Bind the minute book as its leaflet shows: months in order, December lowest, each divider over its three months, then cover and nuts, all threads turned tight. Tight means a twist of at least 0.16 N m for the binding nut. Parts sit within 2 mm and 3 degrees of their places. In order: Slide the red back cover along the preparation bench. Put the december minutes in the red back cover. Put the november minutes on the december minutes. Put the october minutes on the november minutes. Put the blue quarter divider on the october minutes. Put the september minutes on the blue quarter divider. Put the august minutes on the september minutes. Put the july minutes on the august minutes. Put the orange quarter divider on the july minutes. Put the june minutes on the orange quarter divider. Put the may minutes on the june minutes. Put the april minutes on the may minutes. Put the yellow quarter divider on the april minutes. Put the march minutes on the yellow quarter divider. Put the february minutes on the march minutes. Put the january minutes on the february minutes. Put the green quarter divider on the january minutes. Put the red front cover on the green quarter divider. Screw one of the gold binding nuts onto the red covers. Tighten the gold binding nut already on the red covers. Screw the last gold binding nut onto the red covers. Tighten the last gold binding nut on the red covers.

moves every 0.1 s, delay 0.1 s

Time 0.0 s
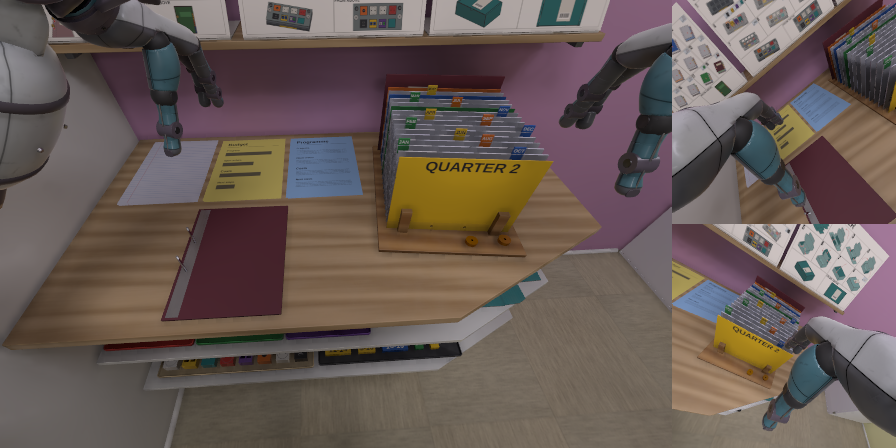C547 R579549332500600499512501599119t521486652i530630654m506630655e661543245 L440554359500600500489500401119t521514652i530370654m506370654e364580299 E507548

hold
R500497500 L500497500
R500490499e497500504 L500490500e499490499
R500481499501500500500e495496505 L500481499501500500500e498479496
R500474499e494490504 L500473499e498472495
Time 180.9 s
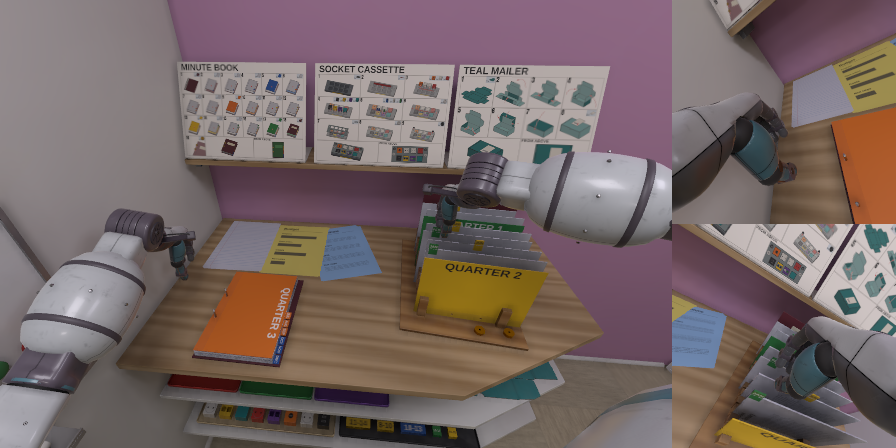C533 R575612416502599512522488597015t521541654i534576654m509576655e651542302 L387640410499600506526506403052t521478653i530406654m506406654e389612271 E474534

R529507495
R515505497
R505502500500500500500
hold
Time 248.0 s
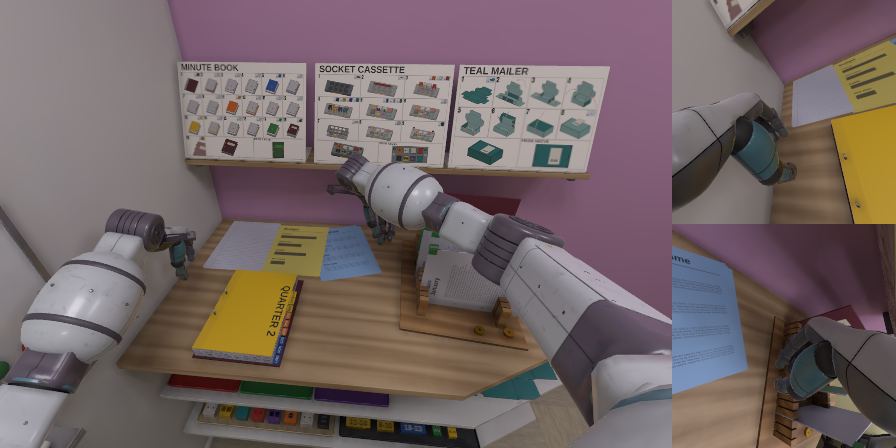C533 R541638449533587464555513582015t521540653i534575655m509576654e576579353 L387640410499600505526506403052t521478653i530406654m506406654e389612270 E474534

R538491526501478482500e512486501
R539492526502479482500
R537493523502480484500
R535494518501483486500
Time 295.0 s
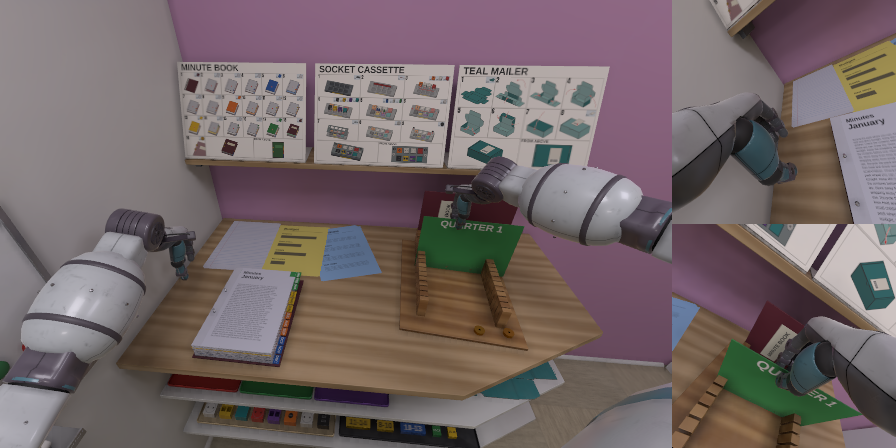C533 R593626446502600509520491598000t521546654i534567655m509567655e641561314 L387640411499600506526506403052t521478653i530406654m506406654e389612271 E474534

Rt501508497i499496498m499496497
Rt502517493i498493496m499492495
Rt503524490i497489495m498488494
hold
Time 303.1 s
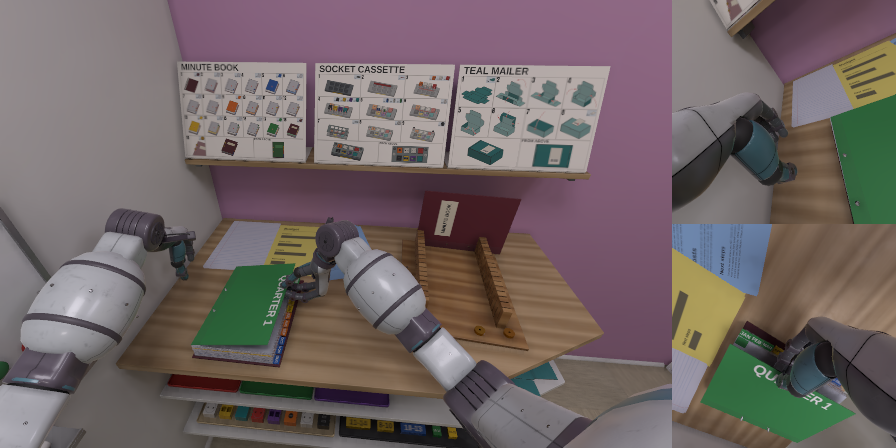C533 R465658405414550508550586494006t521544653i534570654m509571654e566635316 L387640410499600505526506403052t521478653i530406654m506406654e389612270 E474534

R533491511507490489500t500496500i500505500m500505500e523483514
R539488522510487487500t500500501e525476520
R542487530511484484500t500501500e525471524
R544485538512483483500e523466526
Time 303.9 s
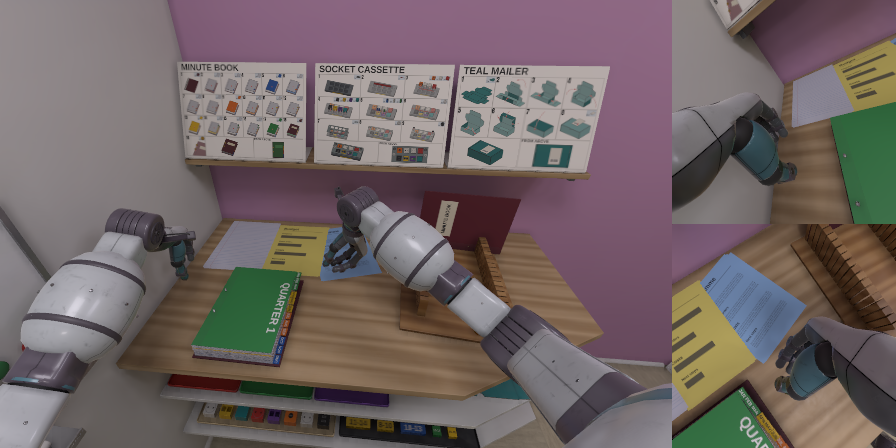C533 R501649430443582497573552545014t521541653i534575654m509576654e584612333 L387640410499600505526506403052t521478653i530406654m506406654e389612270 E474534

R543486541513483483500
R543487541514483483500e520474509
R543487540514483483500e520476507
R544487540514483483500e519478505
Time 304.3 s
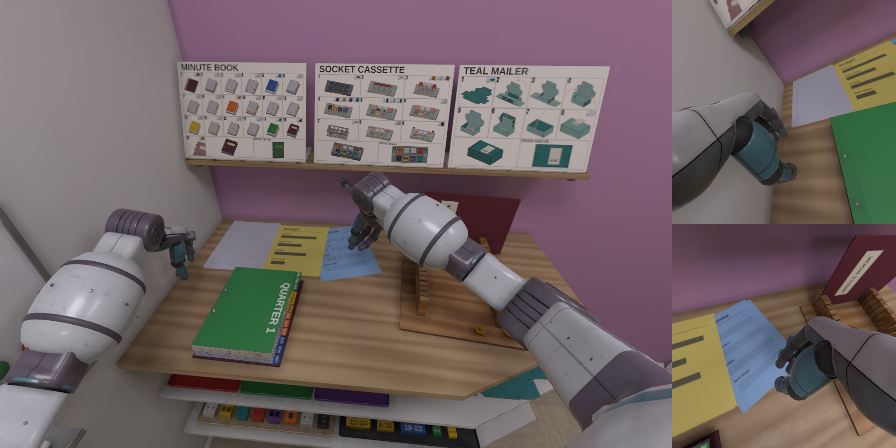C533 R518644446463593501569527567014t521541653i534575654m509576654e591601337 L387640410499600505526506403052t521478653i530406654m506406654e389612270 E474534

R543487540514483483500e518481502
R544487540514483483500e518483501
R543488540514483484500e517485499
R543490539514483484500e517486498
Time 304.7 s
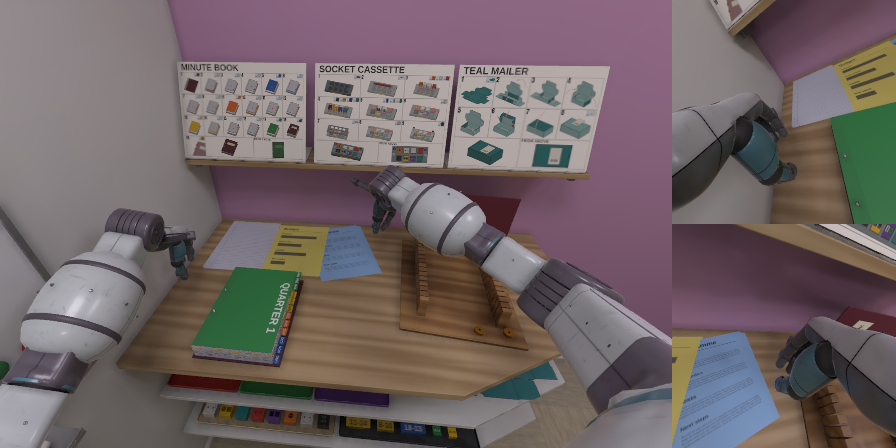C533 R540638465488598513549494587014t521541653i534575654m509576654e598593339 L387640410499600505526506403052t521478653i530406654m506406654e389612270 E474534

R543489538514483484500e516486498
R542492533513485486500
R540494526511487488500
R535497517508491492500
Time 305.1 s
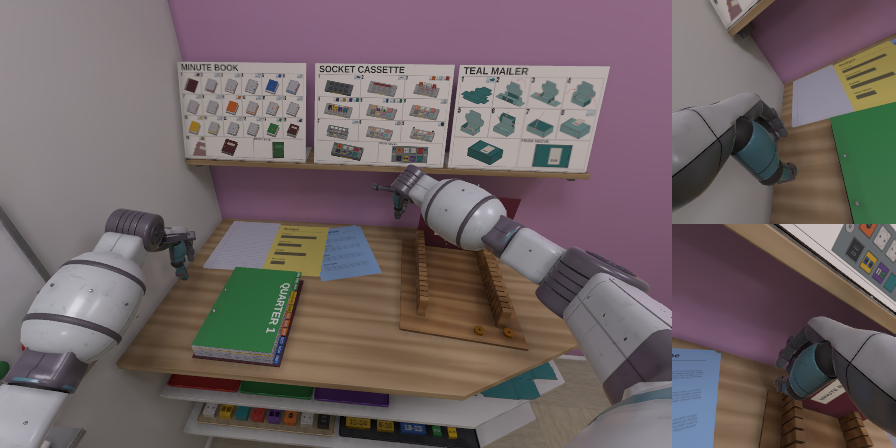C533 R557635479504596527528473592014t521541653i534575654m509576654e604588338 L387640410499600506526506403052t521478653i530406654m506406654e389612270 E474534

R527499509505494495500
R515501503
hold
hold
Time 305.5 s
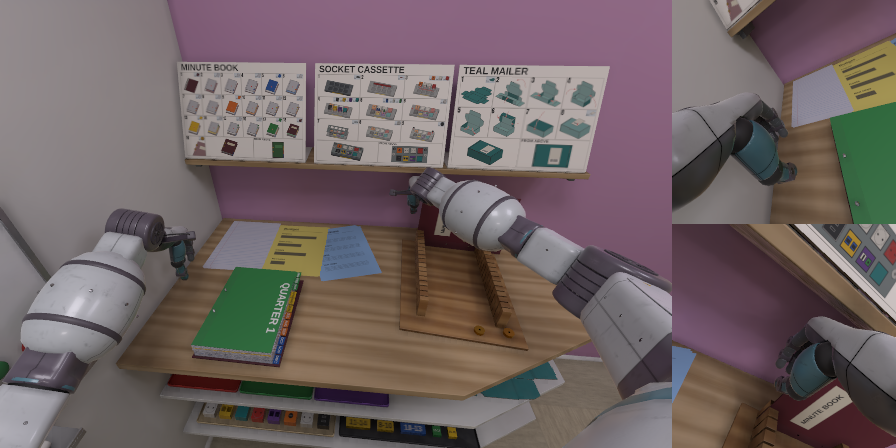C533 R567634483508594533519466592014t521541653i534575654m509576654e607587336 L387640411499600506526506403052t521478653i530406654m506406654e389612271 E474534

hold
hold
hold
R504500500501500501500t500497500i500503500m500503500
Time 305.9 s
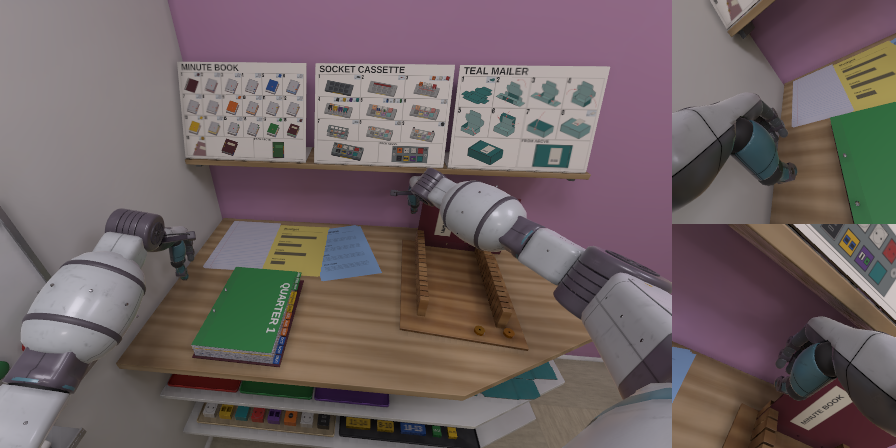C533 R566634483508594533519466592014t521541653i534575654m509576654e608587336 L387640410499600506526506403052t521478653i530406654m506406654e389612271 E474534

R510500499
R517500498
R522500496
R529500494
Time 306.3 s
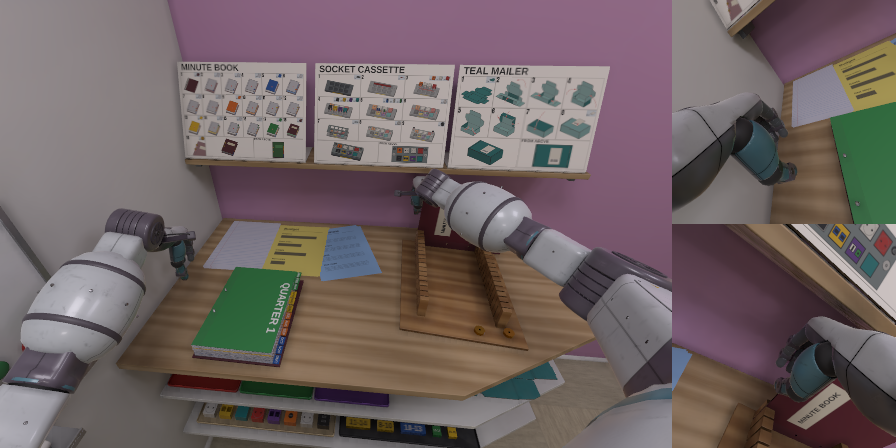C533 R571634482507594534519465592020t521538653i534578654m509578654e612586334 L387640410499600506526506403052t521478653i530406654m506406654e389612271 E474534

R535500493e523488489
R542500491
R547500490
R549499490
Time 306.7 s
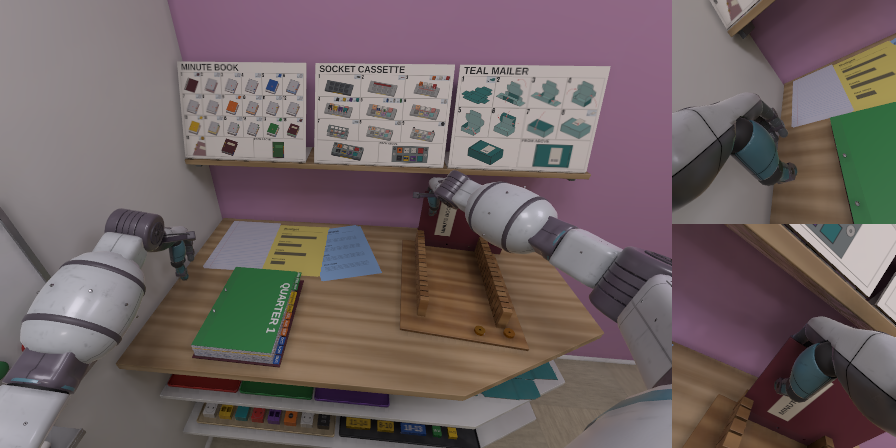C533 R587634479507594534519465592020t521538653i534578654m509578654e622581328 L387640410499600505526506403052t521478653i530406654m506406654e389612270 E474534

R549500490
R544501491
R537501492
R521500495
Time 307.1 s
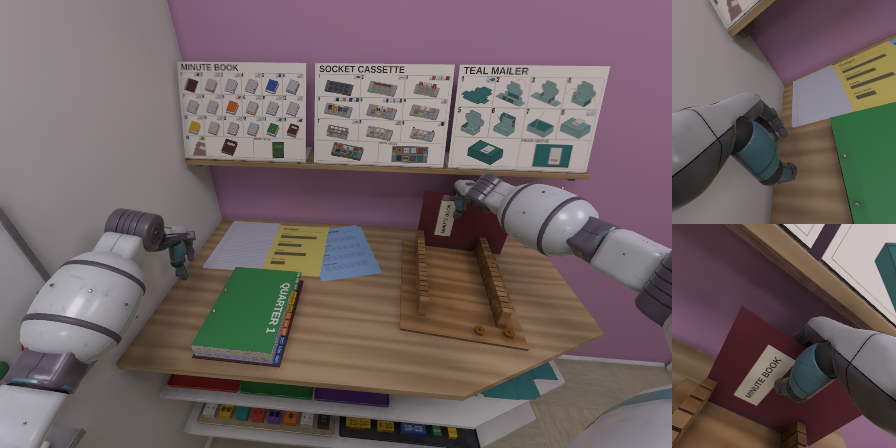C533 R606634475507594534519465592020t521538653i534578654m509578654e630575322 L387640410499600506526506403052t521478653i530406654m506406654e389612270 E474534

R507499499
hold
hold
hold
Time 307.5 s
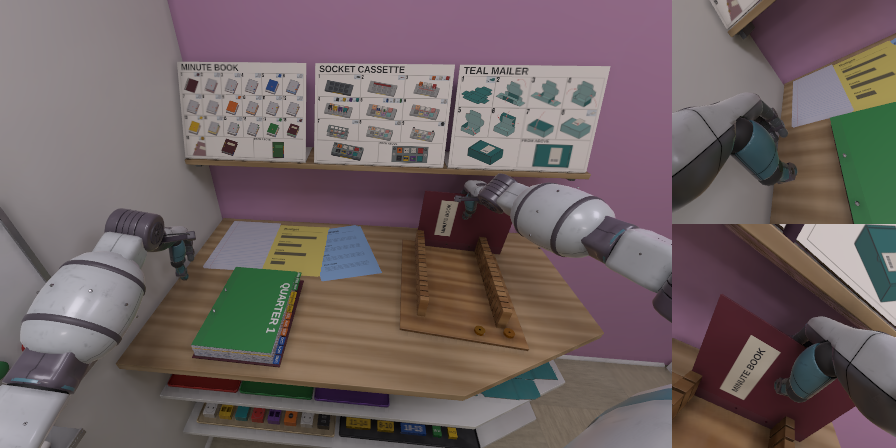C533 R610634474507594534519465592020t521538653i534578654m509578654e632575321 L387640410499600505526506403052t521478653i530406654m506406654e389612270 E474534

hold
Rt500503500i500497500m500497500
Rt500505500i500495500m500495500
hold
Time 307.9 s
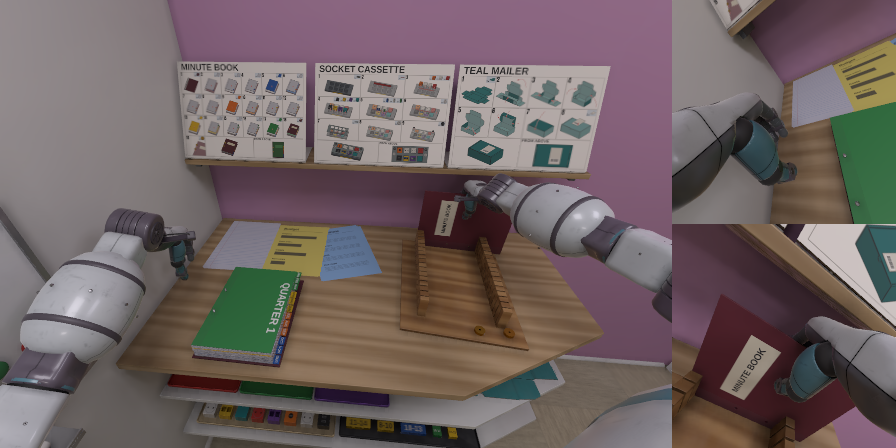C533 R610634474507594534519465592017t521539653i534577655m509577654e631575321 L387640410499600506526506403052t521478653i530406654m506406654e389612270 E474534

Rt500504500i500495500m500495500
Rt500504500i500495500m500495500
Ri500498500m500495500
Rt500499500i500501500m500495500
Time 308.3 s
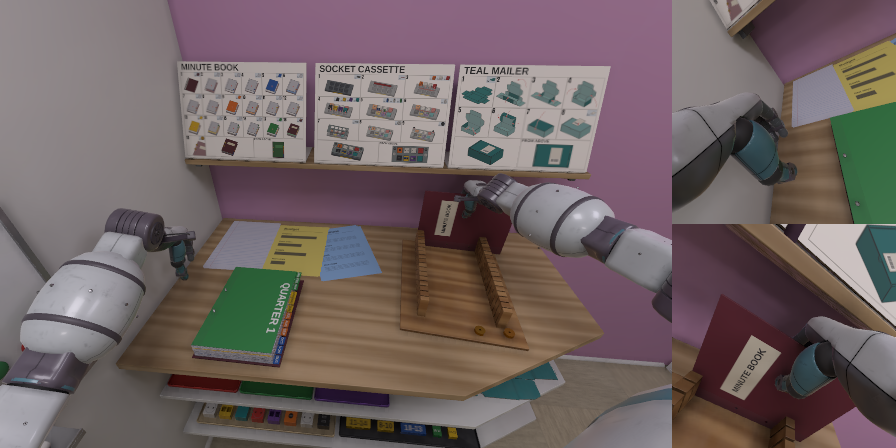C533 R610634474507594534519466592006t521544653i534571655m509570655e631575321 L387640410499600506526506403052t521478653i530406654m506406654e389612270 E474534

Rm500495500
Rt500505499i499497499m500498499
Rt501517495i499491497m499495496
Rt503526491i498487496m499491494
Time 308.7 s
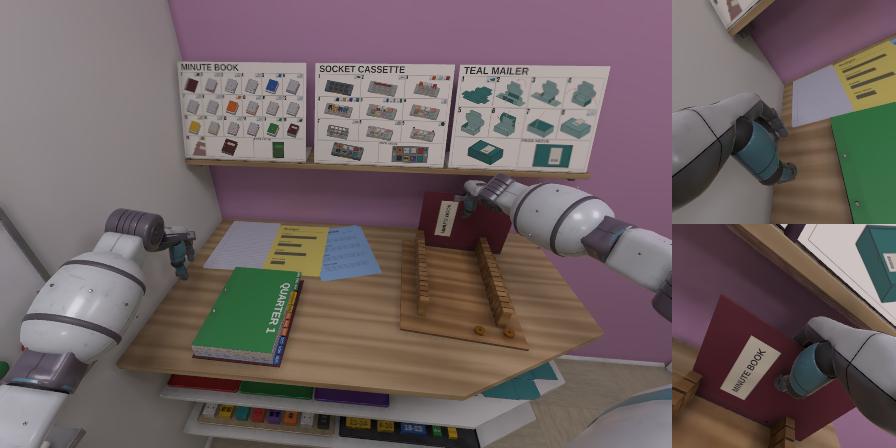C533 R610634474507594534519466592002t521545653i533569654m509567654e631575321 L387640410499600505526506403052t521478653i530406654m506406654e389612270 E474534

Rt503527489i498489496m499489494
Rm499489494
hold
hold
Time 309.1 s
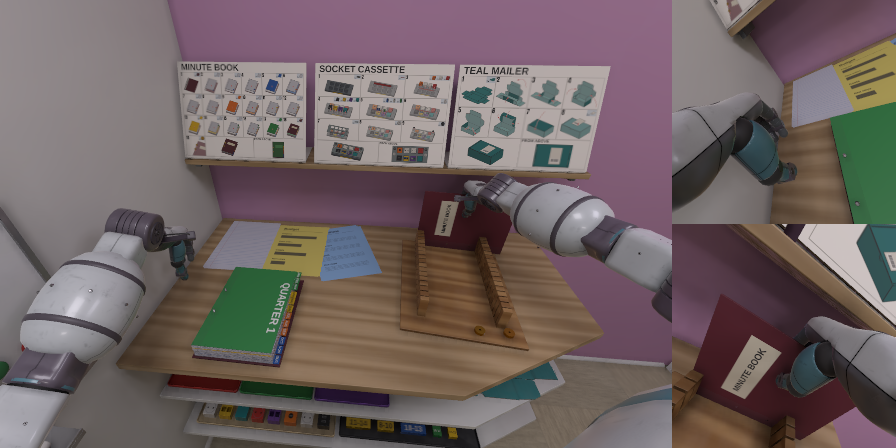C533 R610634474506594533519467592000t521547653i533566653m508566653e631575322 L387640410499600506526506403052t521478653i530406654m506406654e389612270 E474534

R509497499
R518495497
R531494495501500499500
R540495493500500499500
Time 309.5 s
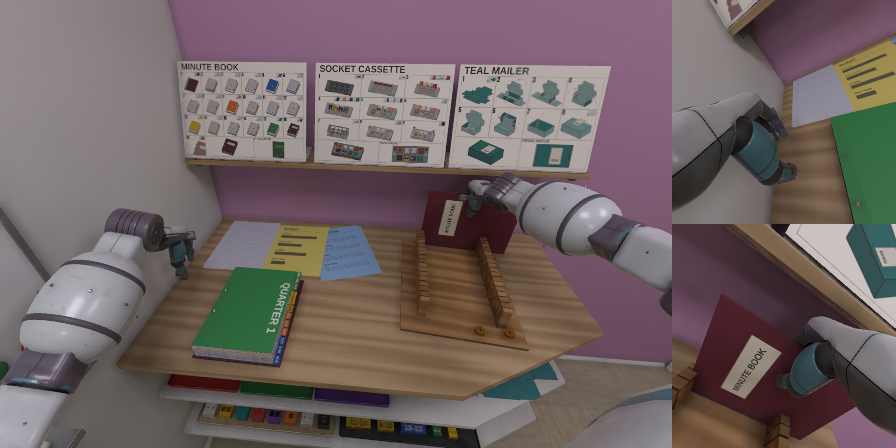C533 R616633473507594533519467592000t521547653i533566653m508566653e634572320 L387640410499600506526506403052t521478653i530406654m506406654e389612270 E474534

R549496491499500500500
R552497490498500500500
R555497490498500500500
R555497490497500500500
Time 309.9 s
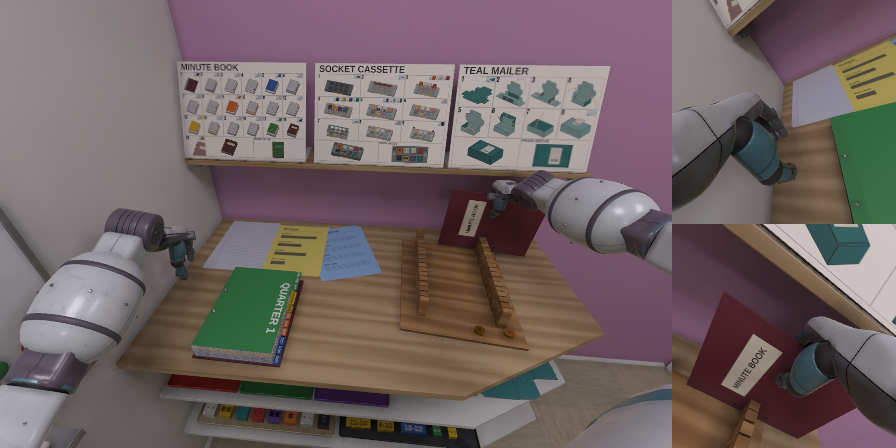C533 R637631469506595529520470593000t521547652i533567653m508566653e639566316 L387640410499600506526506403052t521478653i530406654m506406654e389612270 E474534

R555497489497500500500
R555497489497500500500
R555498489497500500500
R555498489496501500500
